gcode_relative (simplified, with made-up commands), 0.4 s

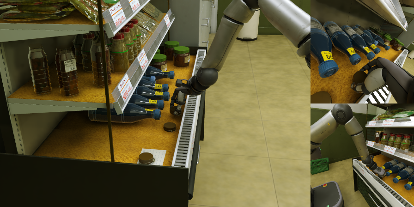R 507 -369 582, 37 17 -91, 42 -91 0, 22, tips 13 15 105, 12 61 106, 5 36 57, -8 34 51. Camera 358 817 1169, 16 -89 -43, -99 -17 -2

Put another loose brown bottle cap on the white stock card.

G91 G1 X-4.7 Y91.4 Z9.0 A0.0 B0.0 C0.0 S6.5
M100 (middle) 0.0 0.0 -1.5
M100 (ring) 0.0 1.0 -1.8
